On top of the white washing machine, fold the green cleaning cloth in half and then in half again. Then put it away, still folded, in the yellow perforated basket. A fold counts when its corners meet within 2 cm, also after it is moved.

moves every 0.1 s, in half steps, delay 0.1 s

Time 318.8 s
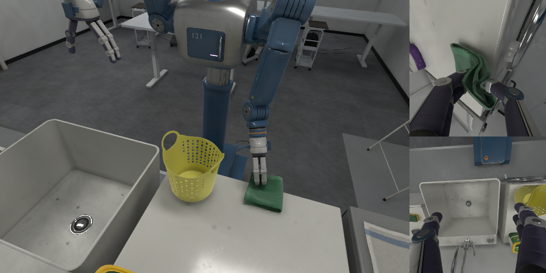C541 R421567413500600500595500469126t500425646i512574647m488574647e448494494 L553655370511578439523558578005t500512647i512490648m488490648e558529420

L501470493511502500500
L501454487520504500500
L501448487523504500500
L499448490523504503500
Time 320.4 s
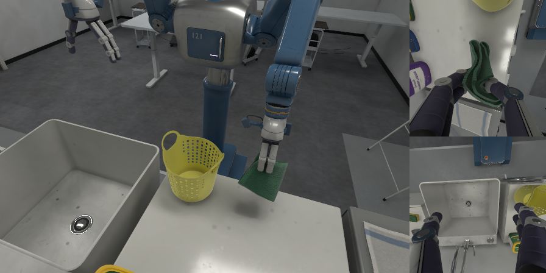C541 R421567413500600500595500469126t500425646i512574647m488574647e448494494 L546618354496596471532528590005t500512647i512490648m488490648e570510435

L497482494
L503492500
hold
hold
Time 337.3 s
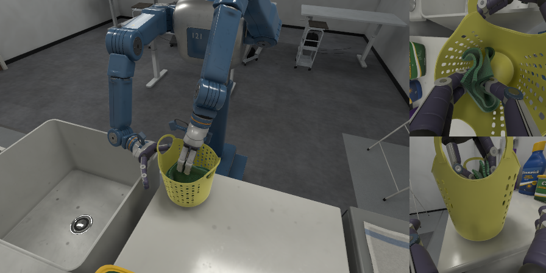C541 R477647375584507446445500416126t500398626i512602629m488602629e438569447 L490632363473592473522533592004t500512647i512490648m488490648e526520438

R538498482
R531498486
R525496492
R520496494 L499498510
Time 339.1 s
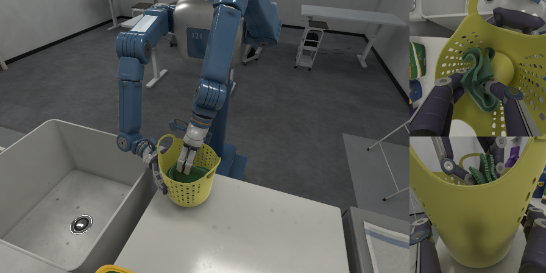C541 R486647370583507445445500416126t500416640i512583641m488583641e445571446 L490632363473592473522533592004t500512647i512490648m488490648e526520438

Rt500501501
hold
hold
Rt500502501i500497501
Rm500499501
hold
Ri500497502
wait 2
Rt500503502i500496502m500498501 L499484510
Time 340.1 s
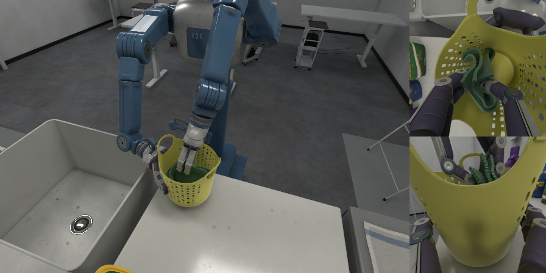C541 R486647370583507445445500416126t500416640i512583642m488581643e445571446 L490632363473592473522533592004t500512647i512490648m488490648e526520438

L499468510503500500500
L499452510507500499500
L497440508508500497500
L497434508508500497500
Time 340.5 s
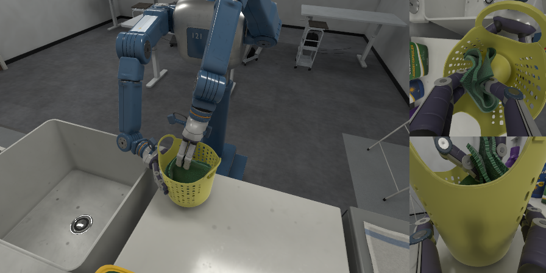C541 R486647370583507445445500416126t500417641i512582642m488581643e445571446 L489626363474593476522530593004t500512647i512490648m488490648e527518440

L494426506507500496500
L494424506
L493424504499500499500
Ri500496502m500497501 L493426501494500500500
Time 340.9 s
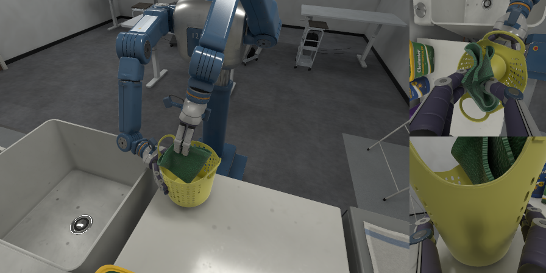C541 R486647370583507445445500416126t500417641i512582642m488581643e445571446 L489611363476595479522526594004t500512647i512490648m488490648e528512445

L489430494493500501500
L483440480492500500500
L477456463490500501500
L472476449489500500500
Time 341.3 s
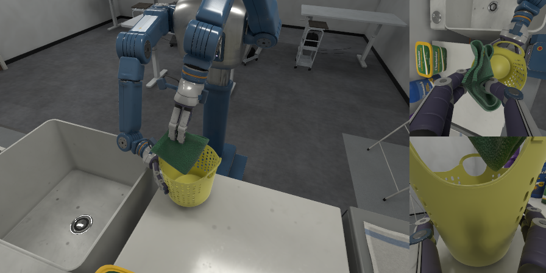C541 R486647370583507445445500416126t500416641i512582642m488580643e445571446 L486597359477594474522532592004t500512647i512490648m488490648e529509449

L470492445489500500500
L475512449490500501500
L479530456
L484544473496502501500
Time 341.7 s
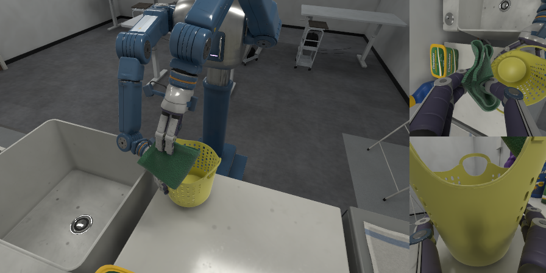C541 R485647369583507445445500416126t500416641i512582642m488580643e445571446 L480597347477592467522537590004t500512647i512490648m488490648e528515442

L492550492497502503500
L496546504500502503500
L499540510503502503500
L500530511
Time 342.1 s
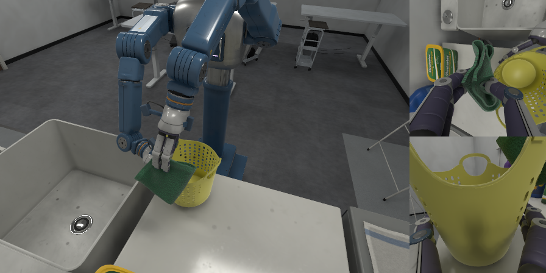C541 R486647370583507445445500416126t500416641i512582642m488580643e445571446 L478608343476591468522538590004t500512647i512490648m488490648e526522436

L501522513501500501500
L501512513
hold
hold
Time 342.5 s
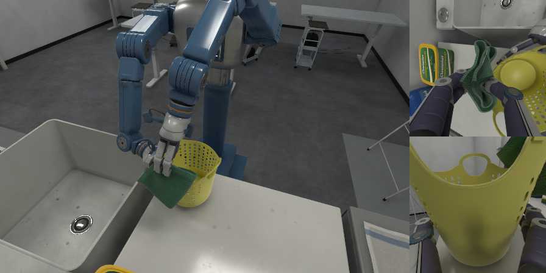C541 R486647370583507445445500416126t500416641i512582642m488580643e445571446 L479612344475592468522537590004t500512647i512490648m488490648e526524435

L500498508
hold
hold
hold
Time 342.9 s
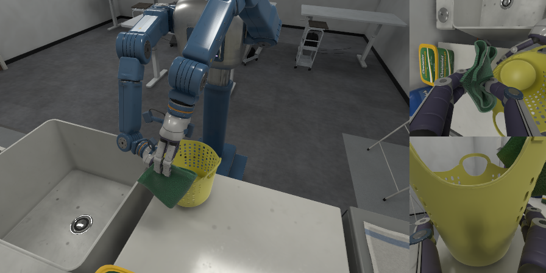C541 R486647370583507445445500416126t500416641i512582642m488580643e445571446 L478612344475592468522537590004t500512647i512490648m488490648e526524435

hold
hold
hold
hold
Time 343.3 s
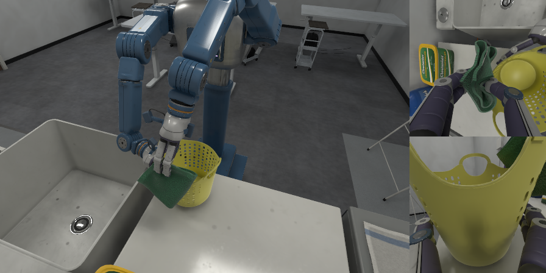C541 R486647370583507445445500416126t500416641i512582642m488580643e445571446 L478612344475592468522537590004t500512647i512490648m488490648e526524435

hold
hold
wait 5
L501504516501502501500
L506510523504502501500
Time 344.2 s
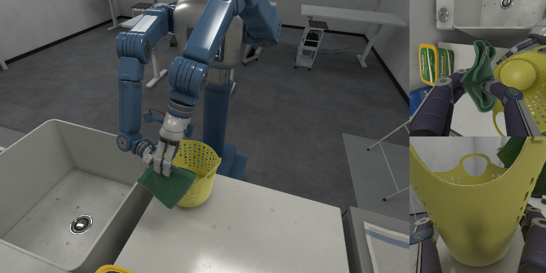C541 R486647370583507445445500416126t500416641i512582642m488580643e445571446 L478612344475592468522537590004t500512647i512490648m488490648e526524435

L507514527504502501500
Ri500498501m500497501 L507514527504502501500
L507514530504502501500
Rt500504502i500496502m500499501 L507512530504500501500
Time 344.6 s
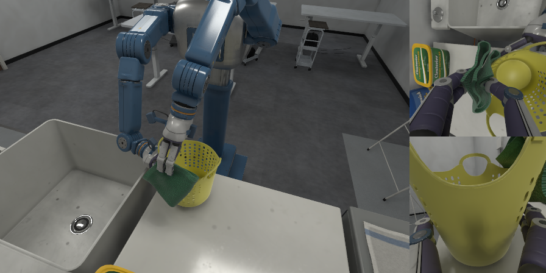C541 R486647370583507445445500416126t500416641i512582642m488580643e445571446 L480615348475592471522535591004t500512647i512490648m488490648e526523436

L508512531504500501500
L507512530503502503500
L507514530503502503500
L506516528503502503500
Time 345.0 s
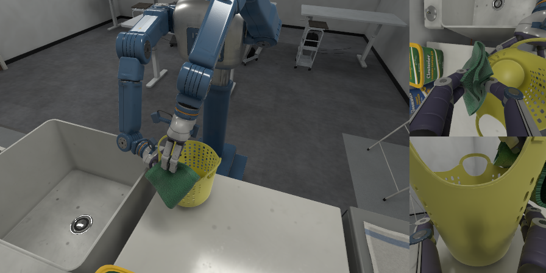C541 R486647370583507445445500416126t500417641i512582642m488580643e445571446 L481618353474593473522533592004t500512647i512490648m488490648e526521437

L506518525
L506520523
L504520521503502503500
L503520517
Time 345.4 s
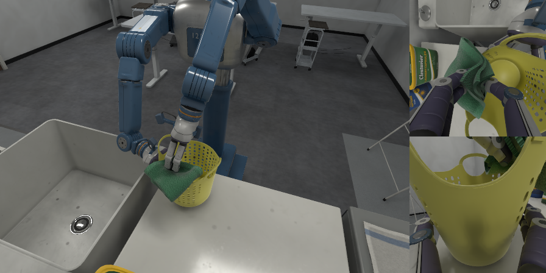C541 R486647370583507445445500416126t500416641i512582642m488580643e445571446 L483623357473593474522532592004t500512647i512490648m488490648e525520438

L501512513
hold
hold
hold
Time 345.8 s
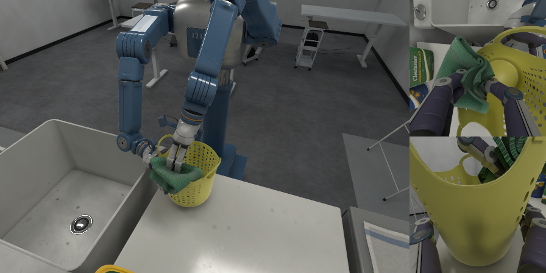C541 R486647370583507445445500416126t500417641i512582642m488580643e445571446 L483626358472593475522531592004t500512647i512490648m488490648e525521438

hold
L500498506
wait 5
L500508508
L503520511
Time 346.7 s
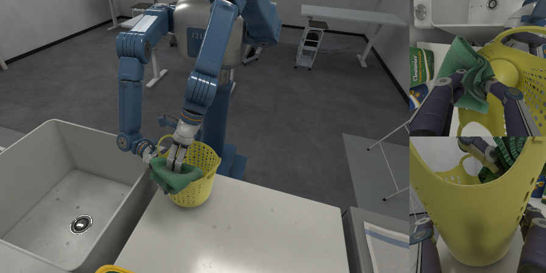C541 R486647370583507445445500416126t500417641i512582642m488580643e445571446 L483625358472593475522531592004t500512647i512490648m488490648e525521438

L504530513
L503532511
L501534513
L500532511
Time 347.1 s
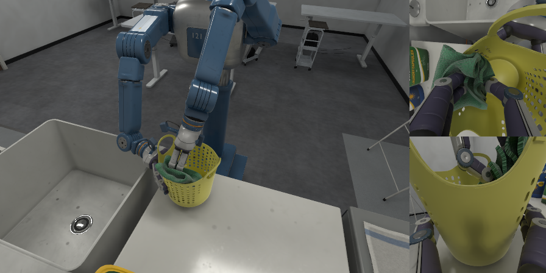C541 R485647370583507445445500417126t500417641i512582642m488580643e445571446 L484632359472593475522531592004t500512647i512490648m488490648e525523436

L501534513503502503500
L501530510
L501532510503502503500
L500530511504502501500
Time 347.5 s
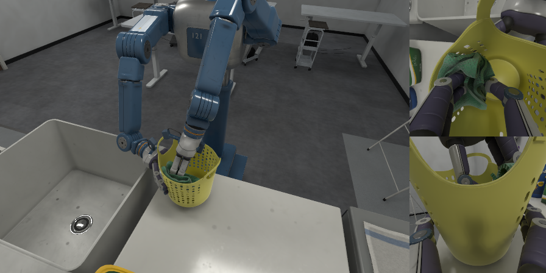C541 R485647370583507445445501417126t500417641i512583642m488580643e445571446 L484639360471593476522531592004t500512647i512491648m488490648e525527433

L500528511506500500500
L501522510506500500500
L503512508
hold
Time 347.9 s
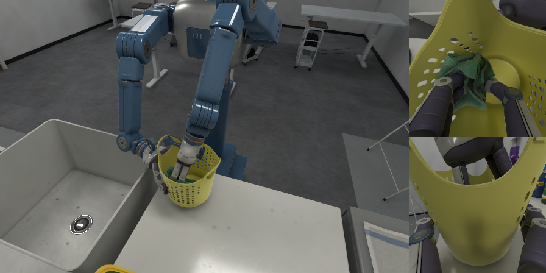C541 R485647370583507445445500417126t500417641i512583642m488581643e445571446 L485645360471594480523527593004t500512647i512491648m488490648e525531431

L499498507
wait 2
Rt500502501i500494502m500497501
L500500508
L501504510503500500500
L501512510506500500500
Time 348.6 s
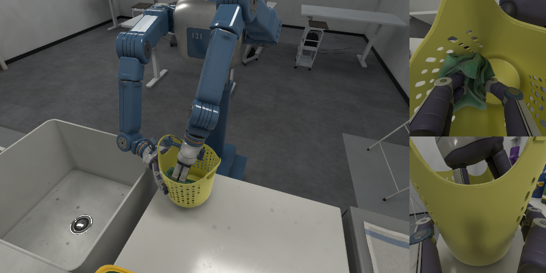C541 R485647369583507445445500417126t500417641i512583642m488581643e445571446 L485645360471594479523527593004t500512647i512491648m488490648e525532430

L501516510
L503516511504502501500
L504514513506502500500
L504514513507500499500
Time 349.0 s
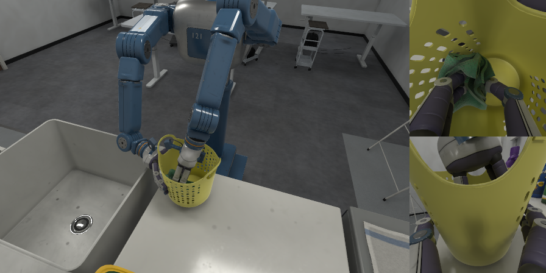C541 R485647369583507445445500416126t500417641i512582641m488580643e445571446 L485648361471594482523525594004t500512647i512491648m488490648e526534429

L506514514506500497500
L506512514506500497500
L507510516508500497500
L507508516507500499500
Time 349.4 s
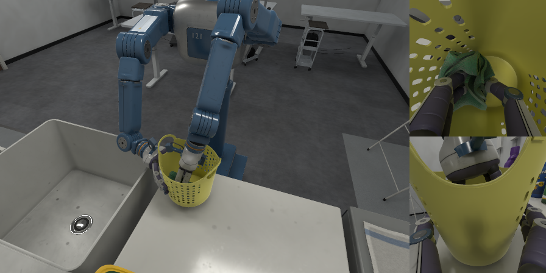C541 R486647370583507445445500416126t500417641i512582642m488580643e445571446 L487652362474595486523520595004t500512647i512491648m488490648e526536427

L504504513
hold
hold
hold
hold
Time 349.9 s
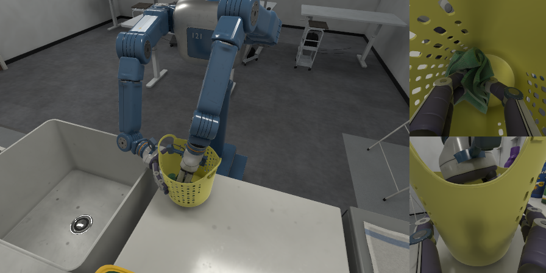C541 R486647370583507445445500416126t500416641i512582642m488580643e445571446 L488653363475596489523517596004t500512647i512491648m488490648e526537427

L503502511501500499500
L506504514503500497500
L507506516503500497500
L508504514503500497500
L508504514501500496500
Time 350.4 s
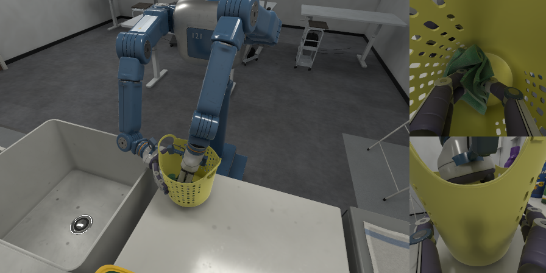C541 R486647370583507445445500416126t500416641i512582642m488580643e445571446 L489654364477597490523515596004t500512647i512491648m488490648e526538426

L506504514503500494500
L503502511501500496500
hold
L500498508
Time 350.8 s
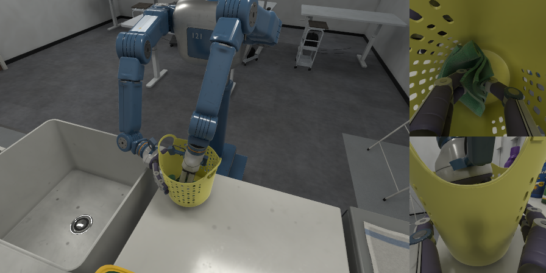C541 R486647370583507445445500416126t500416641i512581642m488580643e445571446 L490656366480598491523513596004t500512647i512491648m488490648e525538427

hold
Lt500485493
L501498507504500499500t500493495i500504497m500504497
L501498507507500499500t500507498i500490499m500491499
L501496507508500497500t500516498i500482499m500482499
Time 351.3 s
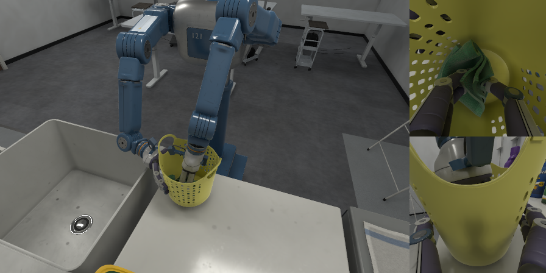C541 R486647370583507445445500416126t500416641i512581642m488580643e445571446 L490656366481598492523512596005t500513647i512491647m488490647e525538427

L501496510508500497500t500517500i500481500m500481500
L501496510508500497500t500513500m500483500
L500496508508502497500t500505500i500494500m500488500
L501496507508502497500
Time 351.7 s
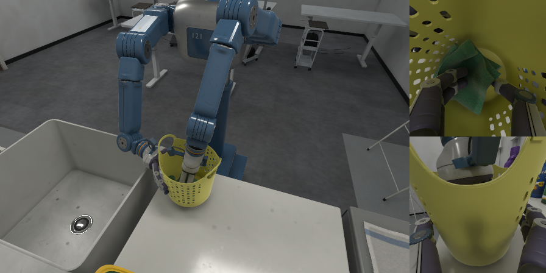C541 R486647370583507445445500416126t500416641i512581642m488580643e445571446 L491655367484599498523506597040t500529646i512472647m488472647e525540426

L501498507508500497500
L500498508508500500500t500499500i500501500
L501496510508500500500t500494499i500504499m500504500
L503496508508500497500t500490498i500508499m500509499
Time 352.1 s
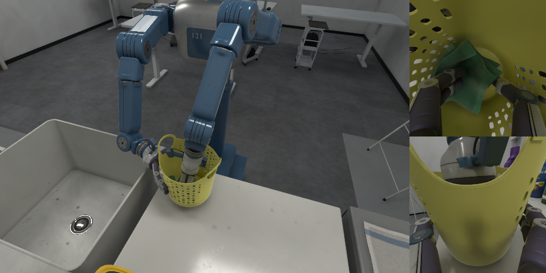C541 R486647370583507445445500416126t500416641i512581642m488580643e445571446 L491655367486599504523499597045t500530646i512471647m488466646e526542424

L503498508508500497500t500489497i500509498m500510498
L501498510508500497500t500493498m500508499
L501496510508502497500t500497500i500504500
Lt500501501i500501501m500502501
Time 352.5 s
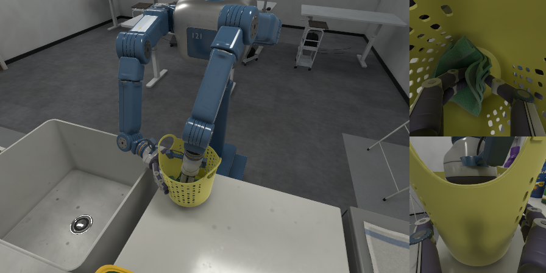C541 R486647370583507445445500416126t500416641i512581642m488580643e445571446 L491655368488599510523493597026t500520643i512479645m488475645e527544423

Lm500500501
Lt500501501
Lt500501501
L500498506
